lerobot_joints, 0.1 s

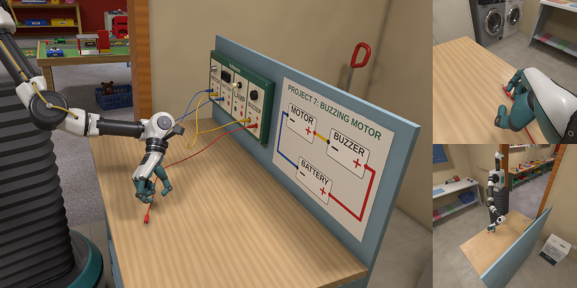R joints 10 36 62 -3 -102 165, 269 -652 866, 8 -49 -87, -99 -16 0, 18, tips 17 24 107, 17 70 108, 7 43 74, -10 40 66, -21 39 60. Torso joints 445. Base. Camera -127 -1375 1464, 57 69 -45, 79 -62 5
{"j1.pos": 10.1, "j2.pos": 36.3, "j3.pos": 61.8, "j4.pos": -2.7, "j5.pos": -101.8, "j6.pos": 164.5, "grip.pos": 19, "thumb_x.pos": 16.8, "thumb_y.pos": 23.7, "thumb_z.pos": 106.6, "index_x.pos": 16.9, "index_y.pos": 69.9, "index_z.pos": 107.9, "middle_x.pos": 6.5, "middle_y.pos": 43.3, "middle_z.pos": 74.1, "ring_x.pos": -10.0, "ring_y.pos": 40.3, "ring_z.pos": 65.9, "little_x.pos": -21.1, "little_y.pos": 39.1, "little_z.pos": 59.6, "t1.pos": 445.3, "forward.pos": 0.0, "left.pos": 0.0, "turn_left.pos": 0.0}

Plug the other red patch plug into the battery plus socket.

{"j1.pos": 10.5, "j2.pos": 36.4, "j3.pos": 60.9, "j4.pos": -2.7, "j5.pos": -101.3, "j6.pos": 164.3, "grip.pos": 19, "thumb_x.pos": 16.7, "thumb_y.pos": 23.5, "thumb_z.pos": 106.6, "index_x.pos": 16.5, "index_y.pos": 70.2, "index_z.pos": 107.8, "middle_x.pos": 6.6, "middle_y.pos": 43.4, "middle_z.pos": 74.2, "ring_x.pos": -10.0, "ring_y.pos": 40.1, "ring_z.pos": 65.4, "little_x.pos": -20.8, "little_y.pos": 39.1, "little_z.pos": 59.7, "t1.pos": 445.3, "forward.pos": 13.9, "left.pos": 31.6, "turn_left.pos": -3.2}
